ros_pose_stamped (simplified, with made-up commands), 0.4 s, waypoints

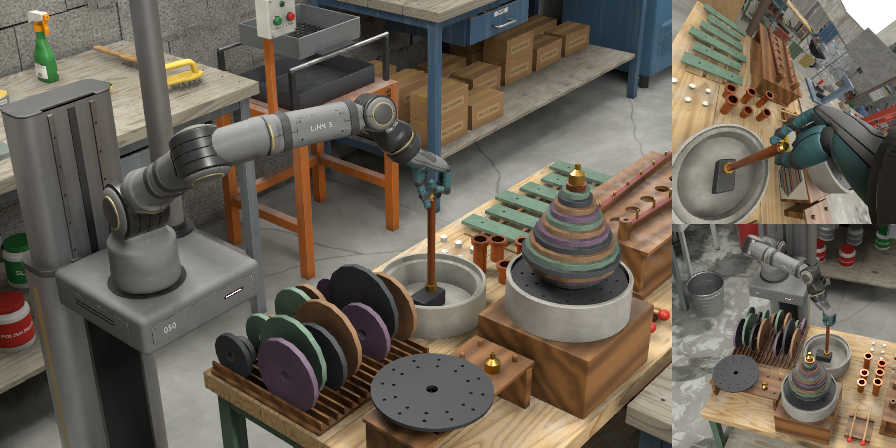R 454 374 238, 0 0 -100, 62 78 0, 0, tips 4 31 104, 23 46 105, 5 38 59. Base. Camera 1501 -949 1089, -62 63 -47, 73 68 -4
pose: {position: {x: 0.4543, y: 0.3736, z: 0.2378}, orientation: {x: 0.328, y: 0.945, z: -0.002, w: 0.002}}
gripper: {position: 0.0000}
thumb: {thumb_x: 0.0037, thumb_y: 0.0308, thumb_z: 0.1041}
index: {index_x: 0.0226, index_y: 0.0459, index_z: 0.1053}
middle: {middle_x: 0.0054, middle_y: 0.0378, middle_z: 0.0589}
base: {forward: 0.0000, left: 0.0000, turn_left: 0.000}

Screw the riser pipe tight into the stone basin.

pose: {position: {x: 0.4539, y: 0.3739, z: 0.2378}, orientation: {x: 0.328, y: 0.945, z: -0.002, w: 0.002}}
thumb: {thumb_x: 0.0173, thumb_y: 0.0413, thumb_z: 0.1020}
index: {index_x: 0.0167, index_y: 0.0357, index_z: 0.1016}
middle: {middle_x: 0.0054, middle_y: 0.0377, middle_z: 0.0585}
base: {forward: 0.0001, left: -0.0001, turn_left: 0.000}
